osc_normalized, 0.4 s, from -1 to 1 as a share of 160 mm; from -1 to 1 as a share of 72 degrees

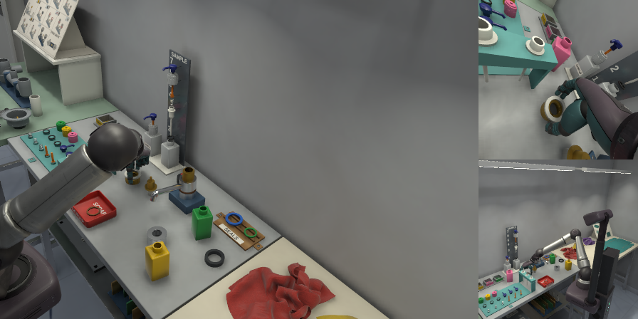R 575 132 32, 1 1 -100, 80 60 1, 65, tips 15 5 125, 24 85 126, 6 85 126, -10 41 58, -22 41 53. Base. Camera -160 -702 857, 72 41 -55, 56 -82 13

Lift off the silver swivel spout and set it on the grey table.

[0.000, 0.000, 0.000, 0.000, 0.000, 0.000, -0.36, -0.001, 0.015, 0.000, 0.000, 0.000, 0.000, 0.000, 0.000, 0.000, 0.000, -0.002, 0.037, 0.002, -0.006, 0.025, 0.000, 0.000, 0.000]
